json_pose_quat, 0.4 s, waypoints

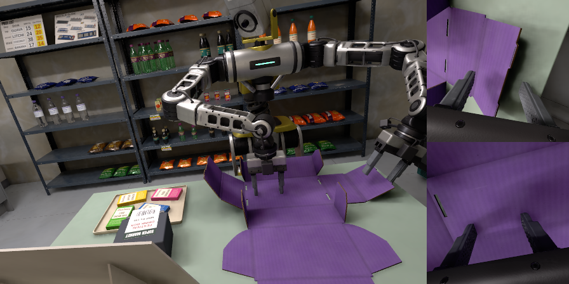R 443 -87 15, 1 0 -100, 11 99 0, 66. L 478 229 37, -5 -50 -87, 8 86 -50, 66. Base. Camera 1125 -210 457, -93 -3 -35, 2 99 -15
{"right": {"position": [0.443, -0.087, 0.015], "rotation": [0.005, 0.054, 0.999, 0.000], "gripper": 0.066}, "left": {"position": [0.478, 0.229, 0.037], "rotation": [0.014, -0.045, -0.965, 0.258], "gripper": 0.066}, "base": [0.000, 0.000, 0.000]}

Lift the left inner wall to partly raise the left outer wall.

{"right": {"position": [0.440, -0.087, 0.001], "rotation": [-0.001, 0.046, 0.999, 0.003]}, "left": {"position": [0.479, 0.189, 0.047], "rotation": [0.014, -0.045, -0.967, 0.252]}}
